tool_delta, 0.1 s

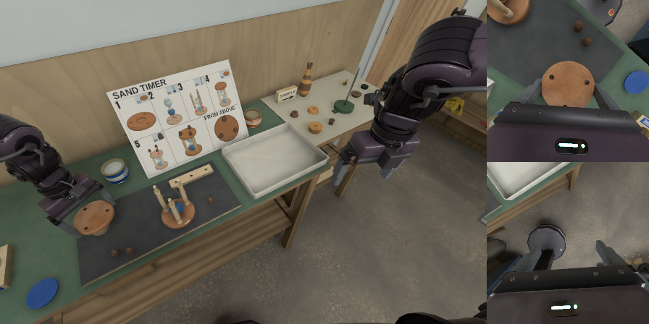R 266 401 309, 0 100 0, 99 0 15, 110. L -406 561 289, 15 98 -8, -49 0 -87, 98. Base. Camera 636, 0 75 66, 100 0 0

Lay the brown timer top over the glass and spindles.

R500500500 L532477475501500491490 B500500500
